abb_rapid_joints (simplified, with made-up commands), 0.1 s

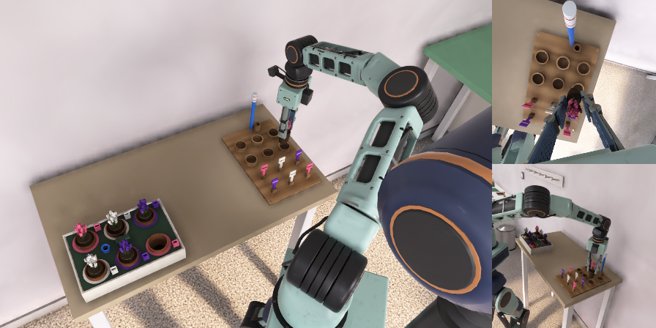R joints -72 -64 -120 81 -57 68 -27, 192 -562 112, 0 -1 -100, -22 -97 0, 33. Torso joints 389. Base. Camera 117 355 1018, 13 -63 -77, -96 -28 7
MoveAbsJ [-72.1,-64.0,-119.8,81.3,-57.4,67.6,-27.2], v10, fine, tool0;
g_MoveTo 32.9;
Set_torso [388.8];
Set_base [0.0,0.0,0.0];

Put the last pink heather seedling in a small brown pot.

MoveAbsJ [-71.3,-60.4,-117.5,88.0,-56.8,67.6,-26.5], v300, fine, tool0;
g_MoveTo 32.8;
